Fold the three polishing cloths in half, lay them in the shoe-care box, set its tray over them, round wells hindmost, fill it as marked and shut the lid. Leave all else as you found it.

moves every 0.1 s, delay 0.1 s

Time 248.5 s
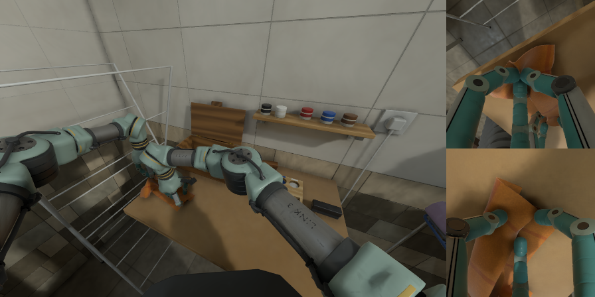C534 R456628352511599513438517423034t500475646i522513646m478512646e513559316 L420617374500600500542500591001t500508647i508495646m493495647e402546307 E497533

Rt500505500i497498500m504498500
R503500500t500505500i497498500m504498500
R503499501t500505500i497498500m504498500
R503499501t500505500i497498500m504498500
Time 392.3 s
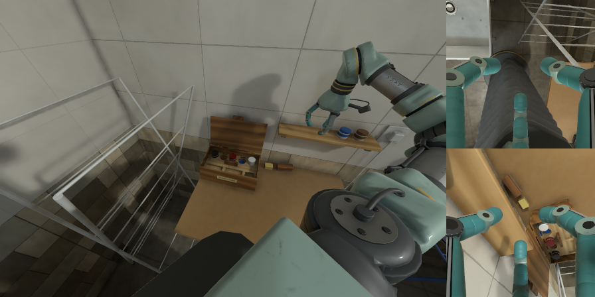C542 R600583377501599510406505467049t500467646i529516646m472516647e622548308 L395551244484597520471476593055t500535647i530482647m469482647e377517172 E462542

R552495506500505500500
R551496507500506500500e498498504
R551498510
R549501512500503499500
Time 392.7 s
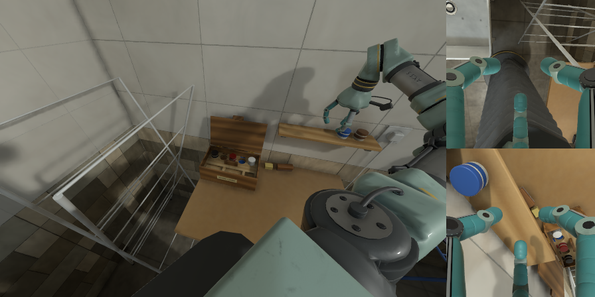C542 R620582379502600510403504474049t500467646i529516646m472516647e622545308 L395551244484597520471476593055t500535647i530482647m469482647e377517172 E462542

R543505514
R535508513
R522512509
R512513504
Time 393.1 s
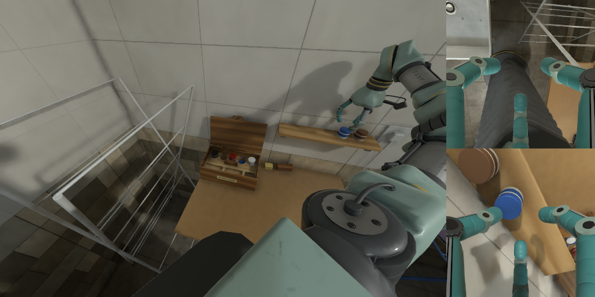C542 R633584384502600509403504476049t500467646i529516646m472516647e619545312 L395551244484597520471476593055t500535647i530482647m469482647e377517172 E462542

R504509500
hold
R500499498
hold
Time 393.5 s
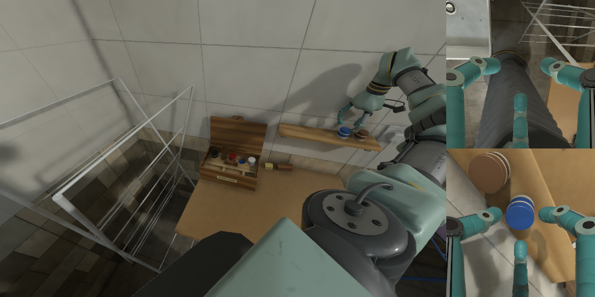C542 R637588385503600509403505476049t500467646i529516646m472516647e619546313 L395551244484597520471476593055t500535647i530482647m469482647e377517171 E462542

hold
hold
hold
R500500499
R500501500
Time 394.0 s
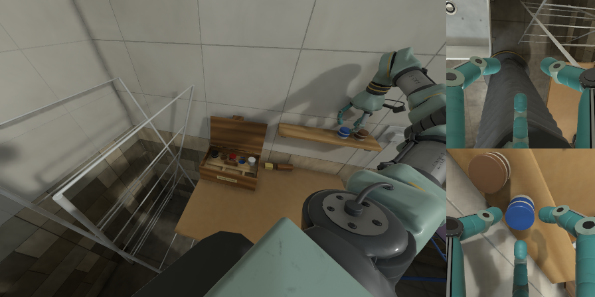C542 R637588385503600510403505476049t500467646i529516646m472516647e619546313 L395551244484597520471476593055t500535647i530482647m469482647e377517172 E462542

R500503501501501500500
R500505501
R500507500
R500508499
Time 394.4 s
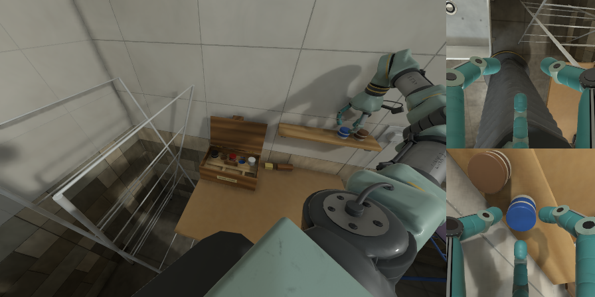C542 R637589386503599510403505476049t500467646i529516646m472516647e619547314 L395551244484597520471476593055t500535647i530482647m469482647e377517172 E462542

R500508499
R500507498
R500506498
R499504498
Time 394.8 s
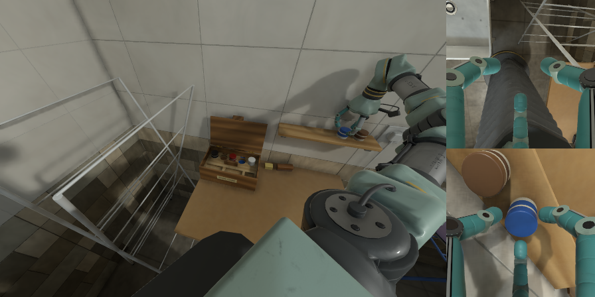C542 R637593386503599510403505477049t500467646i529516646m472516647e619548313 L395551244484597520471476593055t500535647i530482647m469482647e377517172 E462542

hold
hold
hold
Rt500504500i497499500m504498500
Ri496498500m505497500
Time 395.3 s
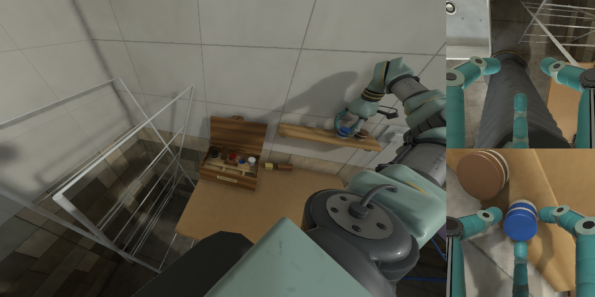C542 R637594386503599510403505477049t500467646i528516646m472516647e619548313 L395551244484597520471476593055t500535647i530482647m469482647e377517172 E462542

Rt500504500
Rt500504500i496498500m505497500
Rt500504500i496498500m505497500
Rt500502500i496498500m501500499
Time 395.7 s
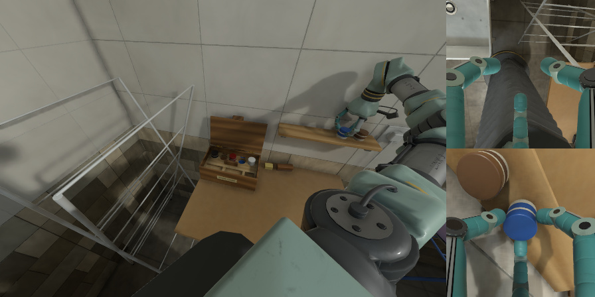C542 R637594386503599510403505477038t500472647i524514646m477513647e619548313 L395551244484597520471476593055t500535647i530482647m469482647e377517172 E462542

Ri498499499m504498498
Rt500506498i493496497m509495496
Rt500508497i491495496m512493495
Rm511494496
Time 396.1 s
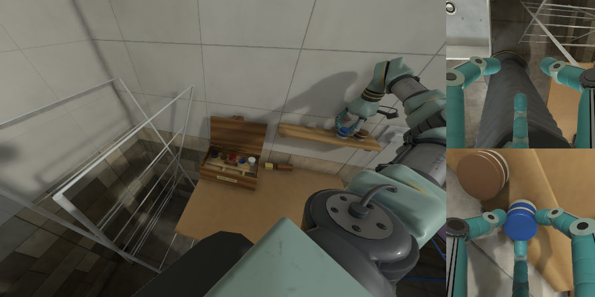C542 R637594386503599510403505477037t500473647i523513646m478513646e619548313 L395551244484597520471476593055t500535647i530482647m469482647e377517172 E462542

Rm510494496
R500498498
hold
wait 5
R499491497
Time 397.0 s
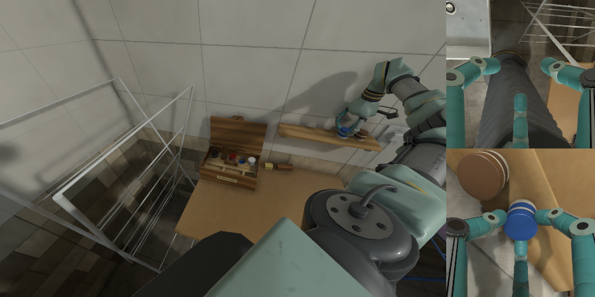C542 R637594386503599510403505477036t500473646i523513646m478513646e619548313 L395551244484597520471476593055t500535647i530482647m469482647e377517172 E462542

R498485496500500501500
R492484493m509493496
R483487489
R467491485
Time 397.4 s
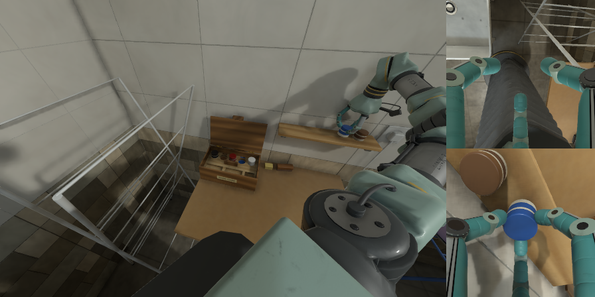C542 R635591385502599510403505477036t500473646i523513646m478513646e620547312 L395551244484597520471476593055t500535647i530482647m469482647e377517171 E462542

R453493482
R444496484t500508497i490494496m510493496
R444497487t500510496i488493495m512492495
R445499491t500511496i487493494m513491494
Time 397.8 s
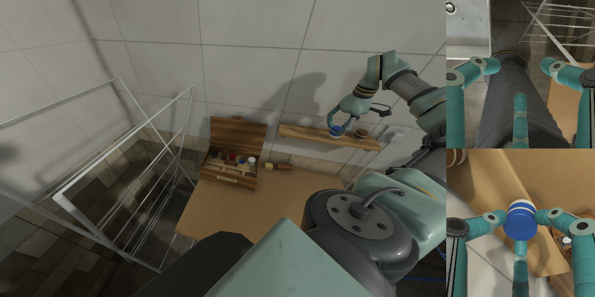C542 R617589380503599510403505477036t500474646i523513646m478513646e623546306 L395551244484597520471476593055t500535647i530482647m469482647e377517172 E462542

R446500494
R446501496
R445501497
R445502499500501500500e489508521
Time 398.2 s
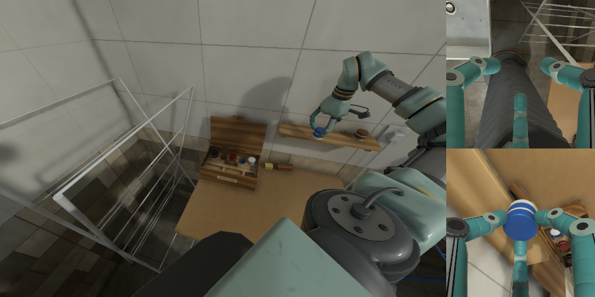C542 R598590379503599510403505477035t500474646i522513646m478512646e622547309 L395551244484597520471476593055t500535647i530482647m469482647e377517172 E462542

R446503501e486509525
R447504503
R448504505
R449506507500500501500
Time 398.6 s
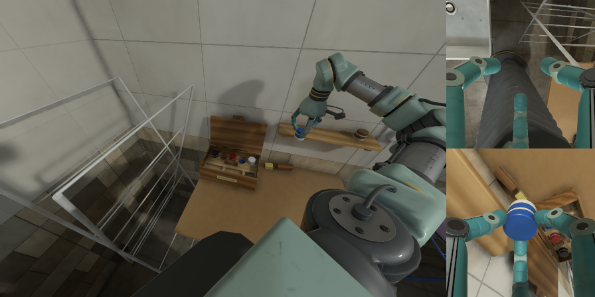C542 R580591380503599510403505478035t500474646i522513646m478512646e616550318 L395551244484597520471476593055t500535647i530482647m469482647e377517172 E462542

R451508509
R453512510500501501500i488492495
R453516511
R454521512
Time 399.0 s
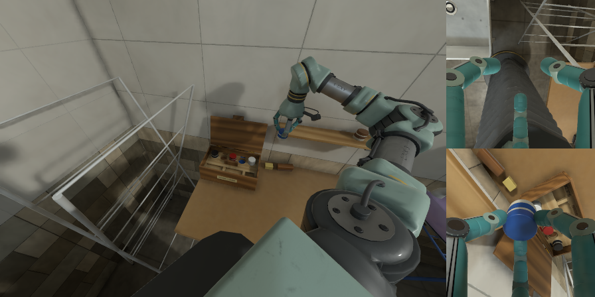C542 R563595384503599510402505479035t500474646i522513646m478512646e608553328 L395551244484597520471476593055t500535647i530482647m469482647e377517172 E462542

R455525512
R456528512
R458530512501501500500
R461531512e470513523
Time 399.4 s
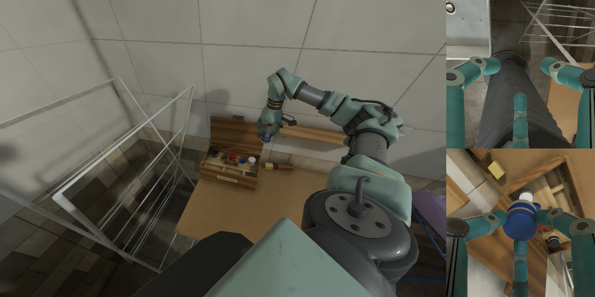C542 R548605389503600509402505479035t500474646i522513646m478512646e599557337 L395551244484597520471476593055t500535647i530482647m469482647e377517171 E462542

R465533512
R468535514500501500500
R470538515
R474541517500501500500
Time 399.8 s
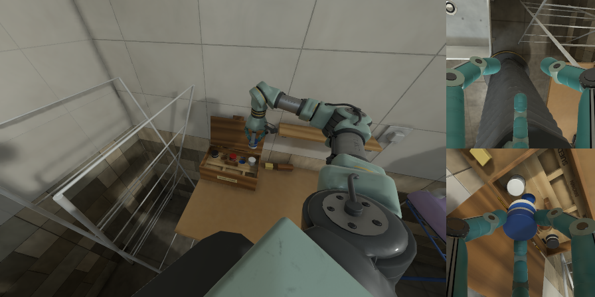C542 R537617393503600509402505480035t500474646i522513646m478512646e591561342 L395551244484597520471476593055t500535647i530482647m469482647e377517171 E462542

R479542516
R485541513501501501500
R490537509
R494530506
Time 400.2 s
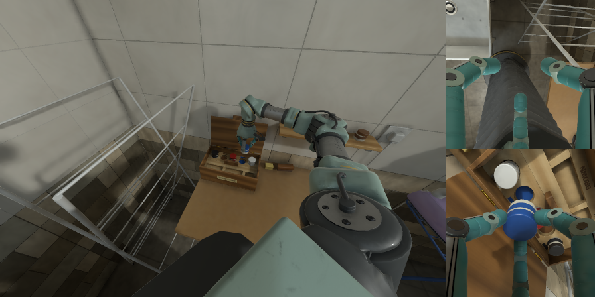C542 R530633399503600509402504481035t500474646i522513646m478512646e581570347 L395551244484597520471476593055t500535647i530482647m469482647e377517171 E462542

R497523503
R499518501
R499515500
R499515499
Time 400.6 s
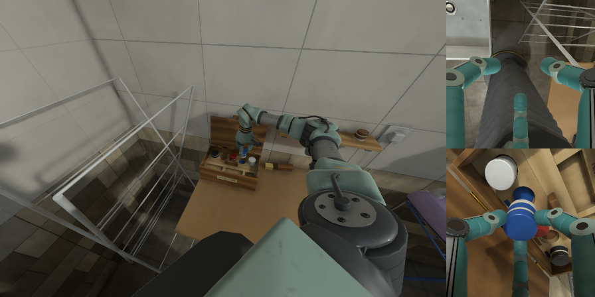C542 R529641401502600510402504482035t500474646i522513646m478512646e579574347 L395551244484597520471476593055t500535647i530482647m469482647e377517171 E462542

R499514499
R500513499
R501511499
R501509499
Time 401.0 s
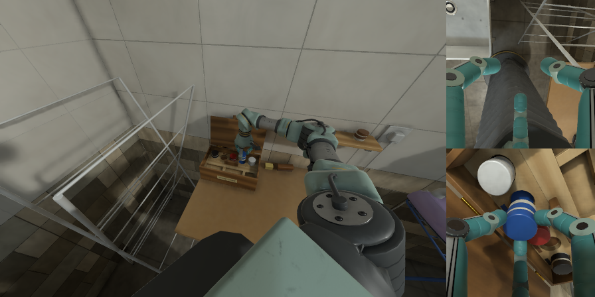C542 R529646401502599510402504481035t500474646i522513646m478512646e578577347 L395551244484597520471476593055t500535647i530482647m469482647e377517171 E462542

R500507498
R500504498
hold
hold
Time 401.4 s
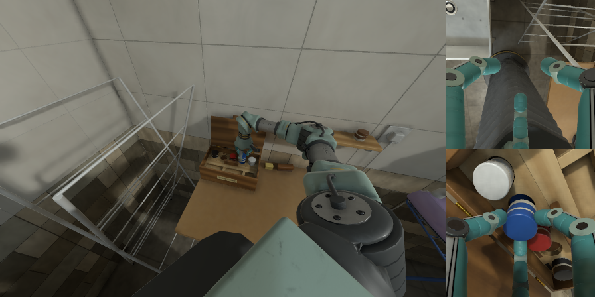C542 R529649401502599510402504482035t500474646i522513646m478512646e578578347 L395551244484597520471476593055t500535647i530482647m469482647e377517171 E462542

hold
R500498499500500499500
R501499499
R501501500
R502503500
R502504500
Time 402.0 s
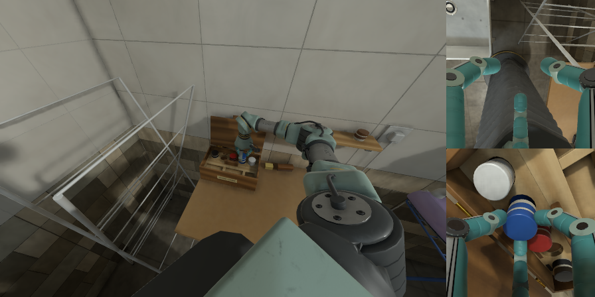C542 R529649401503599510402505482035t500474646i522513646m478512646e577578347 L395551244484597520471476593055t500535647i530482647m469482647e377517171 E462542

R502504500
R501504499
R500504499
R500504499
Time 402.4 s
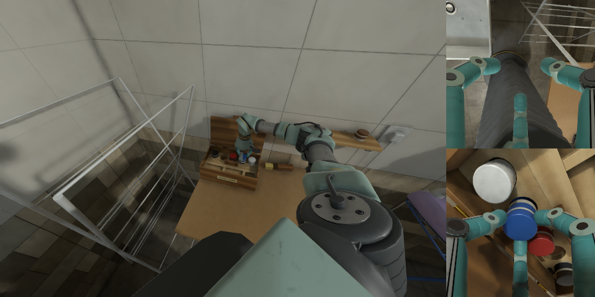C542 R529651401503599510402505481035t500474646i522513646m478512646e577579347 L395551244484597520471476593055t500535647i530482647m469482647e377517171 E462542

R501504499
R501503498i489491495m513492495
R500502498
R500501499
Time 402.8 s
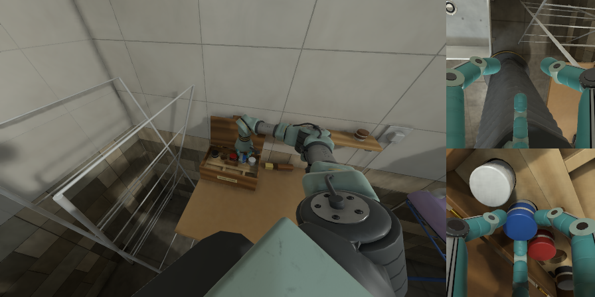C542 R529653401503599510402505482035t500474646i523512646m479512646e577580346 L395551244484597520471476593055t500535647i530482647m469482647e377517171 E462542

R500500499
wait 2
Rt500509497i491494496m509493496
Rt500503499i497498499m503498499
Rt500499500i501500500m499500500
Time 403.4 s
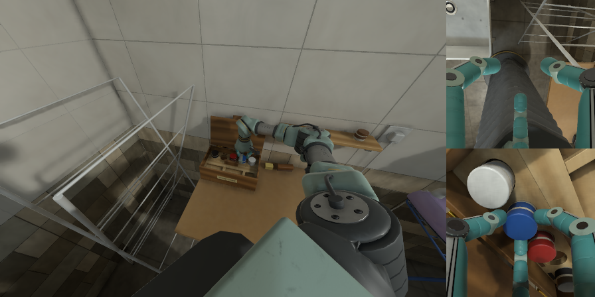C542 R529654401503599510402505482037t500473646i524513646m478513647e576580346 L395551244484597520471476593055t500535647i530482647m469482647e377517171 E462542

Rt500498500i502501500m498501500
hold
hold
hold
Ri499500500
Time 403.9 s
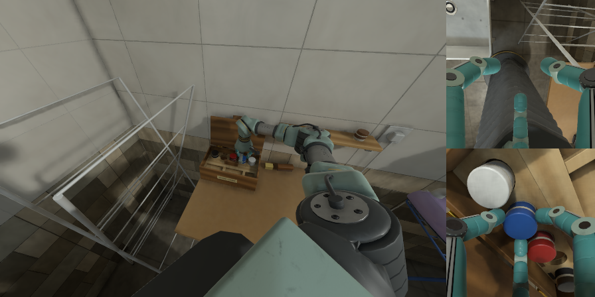C542 R529654401503599510402505482040t500471646i525514646m477514647e576580347 L395551244484597520471476593055t500535647i530482647m469482647e377517171 E462542

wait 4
R501499499
hold
hold
R500492499i501500500
R500485499t500499500m499501500
R500474497
R501465495t500498500i502501500m496502500
R503457492i502502500
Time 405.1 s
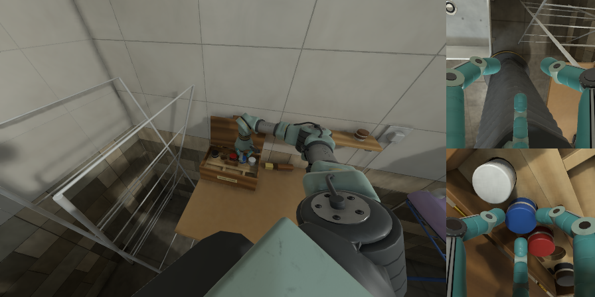C542 R529649401503599510402505482042t500470646i526514646m476514647e578577347 L395551244484597520471476593055t500535647i530482647m469482647e377517171 E462542

R505452490t500498500
R509449486
R514449483500499500500i501501500
R519450480m499500500
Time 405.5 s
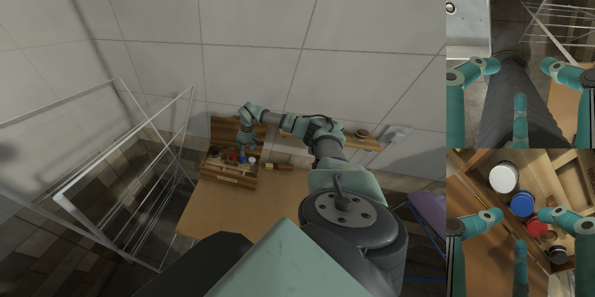C542 R531632397503599510402505481047t500468646i527515646m473516647e584569345 L395551244484597520471476593055t500535647i530482647m469482647e377517171 E462542

R524452478
R527454478499499500500
R530456479t500499500i501501500m499501500
R532460481
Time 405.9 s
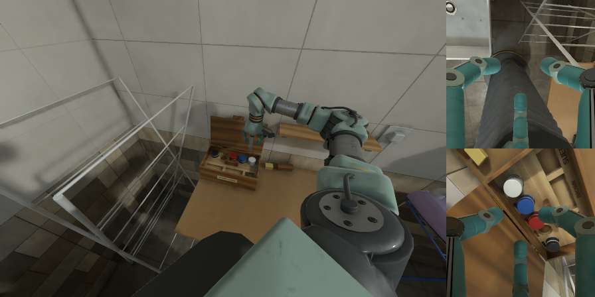C542 R539616391503599510402505480048t500468646i528516646m472516647e594561340 L395551244484597520471476593055t500535647i530482647m469482647e377517171 E462542

R534463484500499500500
R536466486
R539467487
R542468487
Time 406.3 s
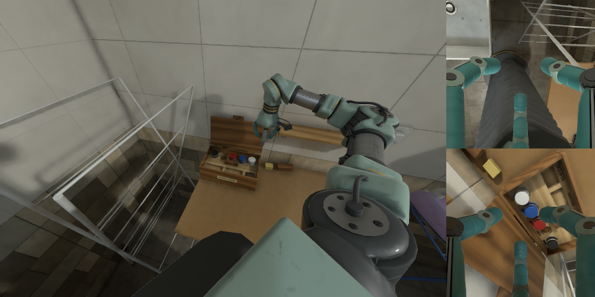C542 R551604385503599510402505479050t500467647i529517646m471517647e604555333 L395551244484597520471476593055t500535647i530482647m469482647e377517171 E462542

R545469487499499499500
R547471487
R549474487
R550477487
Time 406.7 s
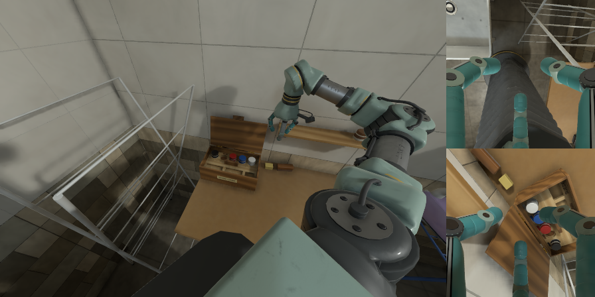C542 R567593381503599510403505478050t500467647i529517646m471517647e612551324 L395551244484597520471476593055t500535647i530482647m469482647e377517172 E462542

R550481487e520494473
R550485488500499500500
R549489489
R550491491
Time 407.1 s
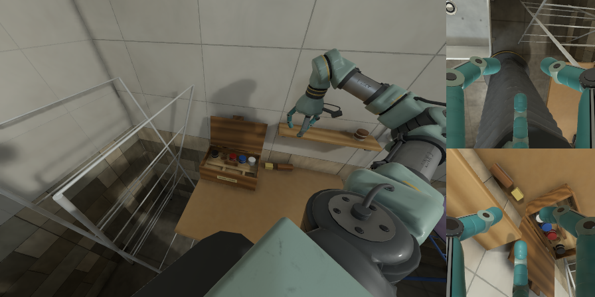C542 R584587378503599510403505477050t500467647i529517646m471517647e619549314 L395551244484597520471476593055t500535647i530482647m469482647e377517172 E462542

R551492492
R553492494500500499500
R554493496
R554493498e506496486
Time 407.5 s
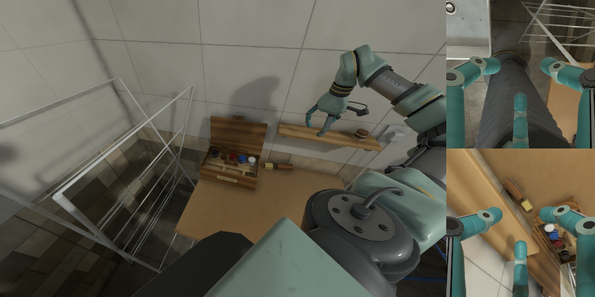C542 R600585376503599510403505477050t500467647i529517646m471517647e622546307 L395551244484597520471476593055t500535647i530482647m469482647e377517172 E462542

R554494499501499499500
R554495500
R555495501
R554496502
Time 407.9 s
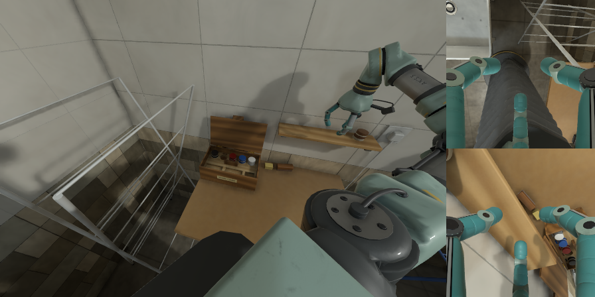C542 R619584376503599510403506476050t500467647i529517646m471517647e624545303 L395551244484597520471476593055t500535647i530482647m469482647e377517172 E462542

R553497504
R554498507
R554500510
R548503511
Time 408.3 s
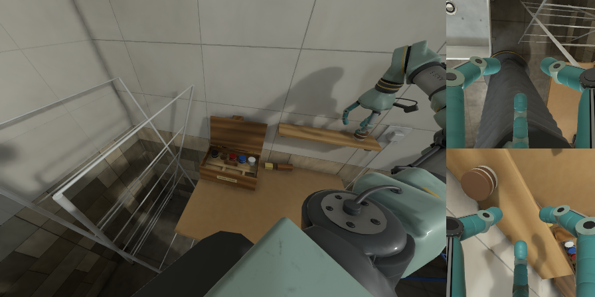C542 R640583378503599510403505476050t500467647i529517646m471517647e622542308 L395551244484597520471476593055t500535647i530482647m469482647e377517172 E462542

R538507510
R524511507
R513513504
R505509501
